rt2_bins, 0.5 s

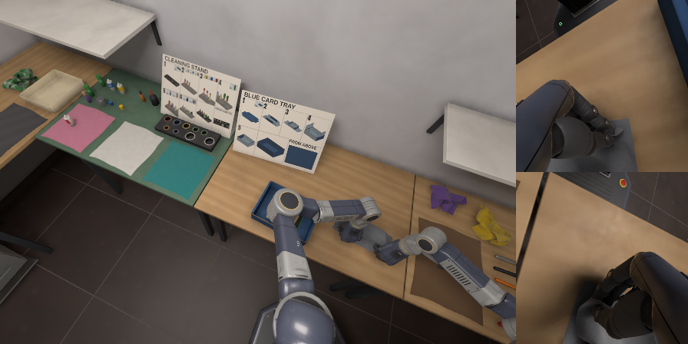R 474 -113 27, 50 -4 -86, -78 40 -47, 0, tips 14 44 122, 21 56 125, 4 58 125, -13 56 122, -28 58 110. L 497 77 26, 51 7 -86, 84 20 51, 0, tips 15 -42 126, 21 -51 126, 4 -51 126, -13 -50 122, -28 -52 110. Base. Camera 61 334 1004, 48 15 -86, 37 -93 5

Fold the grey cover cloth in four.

0 128 122 131 128 128 128 181 128 119 129 128 135 128 128 135 128 128 136 128 128 135 128 129 133 131 128 128 128 206 128 139 129 128 119 128 128 121 128 128 122 128 128 121 128 128 128 128
